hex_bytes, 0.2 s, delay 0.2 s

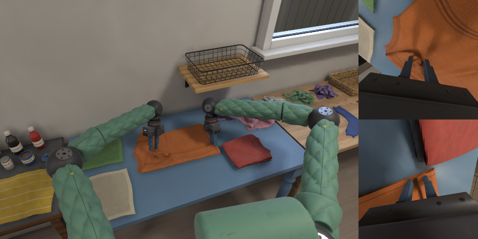R 177 906 897, 12 93 -36, 30 -38 -88, 28. L -145 895 853, -5 91 -42, 67 34 66, 28. Base. Camera 1714, -1 64 77, 100 1 0

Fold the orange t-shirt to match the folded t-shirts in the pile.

8037D97BD8B57FF7FEB6085781274F7658C78DFB52800800800
